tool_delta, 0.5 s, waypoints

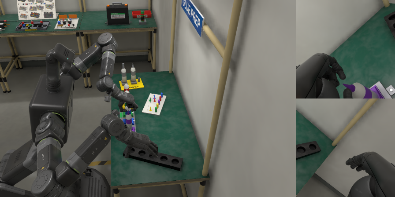R -32 875 787, 0 100 0, 98 0 20, 96, tips 15 -12 123, 21 106 124, 4 106 125, -13 107 122, -28 104 102. L -109 991 1207, 9 100 3, -100 9 -3, 10, tips 18 -29 106, 18 -65 108, 7 -43 74, -10 -41 65, -22 -39 58. Base. Camera 1898, 0 60 80, 100 0 0

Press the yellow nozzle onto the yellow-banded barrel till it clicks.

R500499500500500501500 L412440484495497447501t500500500i500499500m500500500r500500501l501500502 B500499500
